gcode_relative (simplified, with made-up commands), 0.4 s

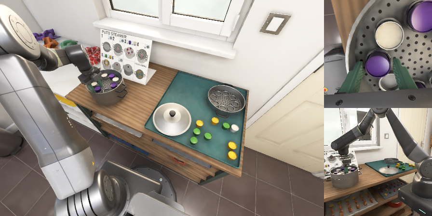R 426 -449 892, 0 1 -100, -10 -100 -1, 49. Base. Camera -142 -71 1446, 21 -55 -81, -93 -36 0

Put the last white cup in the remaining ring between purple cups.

G91 G1 X-28.0 Y-2.6 Z67.6 A0.0 B0.0 C-0.3 S53.7
